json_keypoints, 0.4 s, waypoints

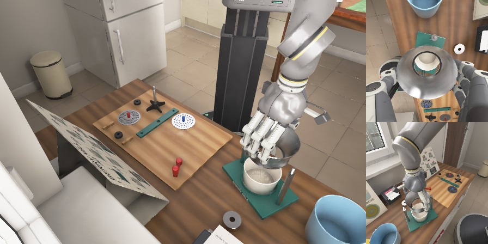R 668 105 951, 0 0 -100, 76 -65 0, 131, tips 0 -80 176, 30 68 178, 0 74 177, -30 68 178. Base. Camera 1193 -23 1461, -72 -16 -68, -22 98 -1
{"arm": {"points": [668.7, 104.5, 1070.8, 611.0, 153.6, 950.9, 725.7, 55.5, 950.6], "thumb": [0.0, -80.0, 175.7], "index": [30.3, 67.9, 177.9], "middle": [0.0, 74.2, 177.3], "ring": [-30.3, 68.2, 178.3]}, "base": [0.0, 0.0, 0.000]}

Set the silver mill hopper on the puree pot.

{"arm": {"points": [669.0, 103.7, 1012.4, 617.4, 148.0, 892.3, 720.8, 59.6, 892.4], "thumb": [0.0, -62.9, 178.6], "index": [30.3, 60.2, 178.4], "middle": [0.0, 60.2, 179.3], "ring": [-30.3, 60.5, 178.5]}, "base": [-0.1, 0.0, -0.001]}
